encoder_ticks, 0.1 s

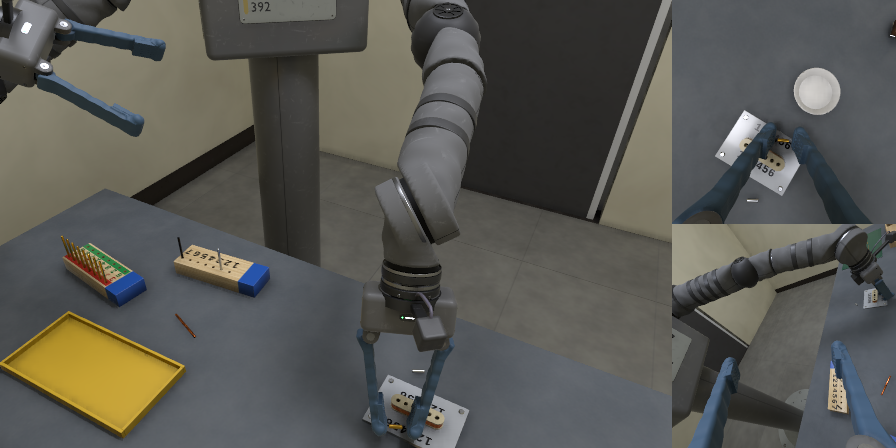R joints 13 56 8 118 -89 102 -55, 395 -238 315, 3 90 -43, 89 -22 -40, 124. L joints 77 -4 -98 27 -112 64 -3, 763 10 27, 33 -12 -94, -34 -94 0, 22. Camera 1090 -145 548, -80 19 -57, 23 97 1
2194,2691,2137,3396,1036,3212,1425,124,2919,2002,932,2355,771,2778,2014,22

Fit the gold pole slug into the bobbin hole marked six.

2194,2691,2137,3396,1036,3212,1425,124,2911,1992,934,2334,774,2772,2002,22
